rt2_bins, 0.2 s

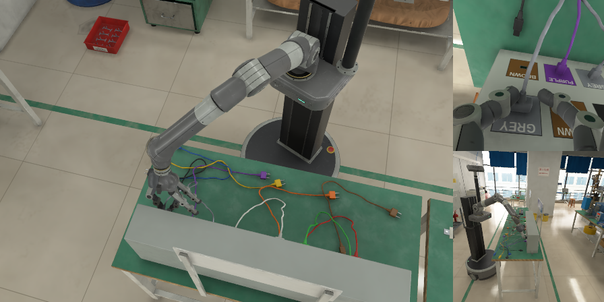R 822 -72 980, 32 19 -93, -52 85 -1, 26, tips 0 -25 176, 30 122 160, 0 24 178, -30 123 158. Base. Camera 1091 553 2471, -35 -35 -87, -64 77 -5

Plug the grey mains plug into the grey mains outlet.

0 112 127 142 129 127 132 175 128 118 128 128 129 127 128 134 128 128 129 128 128 128 128
